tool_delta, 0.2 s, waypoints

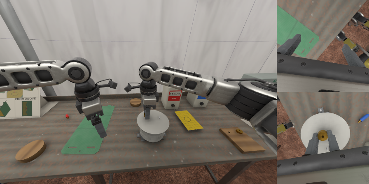R 40 305 336, 0 100 0, -7 0 100, 24. L -147 277 260, 8 100 4, 44 0 -90, 110. Base. Camera 459, 0 48 88, 100 0 0

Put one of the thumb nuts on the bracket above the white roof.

R500500507500500500477 L500500500
